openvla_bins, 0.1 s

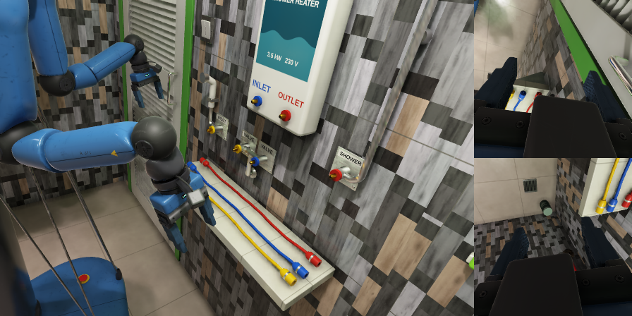R -87 153 618, 24 84 49, 65 -52 56, 73. L -359 -242 1248, 15 85 51, 62 -48 62, 91. Base. Camera 627, 13 -86 -49

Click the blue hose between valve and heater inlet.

131 128 130 128 136 138 97 128 130 127 129 128 131 139 128 128 128
